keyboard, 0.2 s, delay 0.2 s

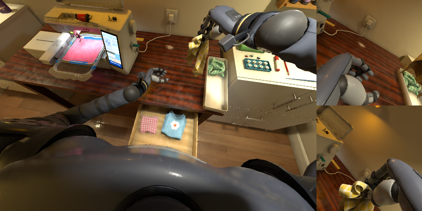R 160 255 401, -21 85 48, -35 -52 78, 0, tips 13 37 125, 22 51 126, 3 54 127, -13 47 122, -28 49 110. L 38 467 392, 90 37 22, 24 0 -97, 32, tips 15 -23 125, 21 -71 126, 4 -70 126, -12 -70 122, -28 -72 109. Base. Camera 802, 0 91 42, 100 0 0

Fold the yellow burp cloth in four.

R> x1 L> d25 r7 w16 i1 q1 l3
